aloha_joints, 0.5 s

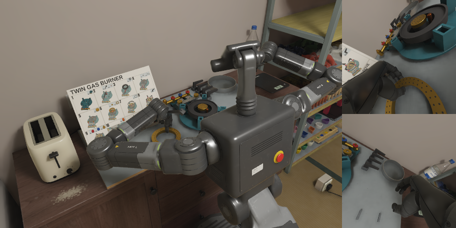R joints 149 90 -117 124 75 -84 48, 421 -411 168, 0 0 -100, 97 -25 0, 33, tips 15 23 124, 24 71 126, 7 71 125, -10 40 66, -21 40 59. L joints 85 45 -79 122 59 -66 39, 462 76 30, 0 0 -100, -77 64 0, 17, tips 15 -29 124, 24 -61 126, 6 -62 125, -10 -40 66, -22 -39 60. Torso joints 185. Base. Camera -426 557 847, 71 -40 -59, -53 -85 -5
[1.476, 0.790, -1.379, 2.123, 1.032, -1.146, 0.677, 0.18, 0.015, -0.029, 0.124, 0.024, -0.061, 0.126, 0.006, -0.062, 0.125, -0.010, -0.040, 0.066, -0.022, -0.039, 0.060, 2.606, 1.576, -2.050, 2.172, 1.307, -1.462, 0.830, 0.35, 0.015, 0.023, 0.124, 0.024, 0.071, 0.126, 0.007, 0.071, 0.125, -0.010, 0.040, 0.066, -0.021, 0.040, 0.059, 0.185, 0.000, 0.000, 0.000]

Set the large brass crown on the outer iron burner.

[1.509, 0.787, -1.357, 2.128, 1.078, -1.178, 0.673, 0.00, 0.019, -0.064, 0.109, 0.021, -0.045, 0.119, 0.006, -0.047, 0.118, -0.010, -0.040, 0.061, -0.020, -0.040, 0.055, 2.606, 1.577, -2.050, 2.172, 1.307, -1.462, 0.830, 0.34, 0.014, 0.023, 0.124, 0.024, 0.071, 0.126, 0.007, 0.071, 0.125, -0.010, 0.041, 0.065, -0.022, 0.040, 0.058, 0.185, 0.000, 0.000, 0.000]
